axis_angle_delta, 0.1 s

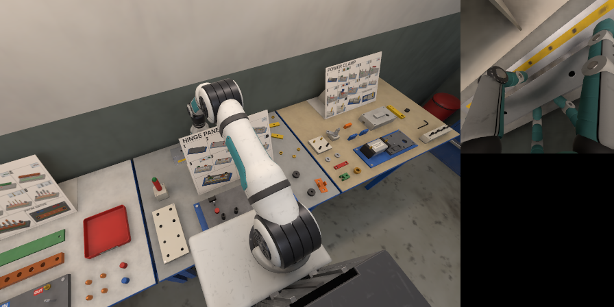R 698 24 25, -1 0 -100, 100 2 -1, 63, tips 0 -39 146, 112 -36 130, 23 32 147, -23 32 147, -113 -37 129. Base. Head -23 55. Camera 10 159 918, 52 -23 -82, -40 -92 0

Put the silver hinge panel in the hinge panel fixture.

position: 0.0 0.0 -0.5; rotation: -0.18 -0.78 0.60 0.2; gripper: 5.4; thumb: 0.0 0.5 0.0; index: 0.2 0.0 -0.1; middle: -0.3 -0.4 0.0; ring: 0.3 -0.4 0.0; little: 0.0 -0.1 0.0
base: 0.0 0.0 0.0
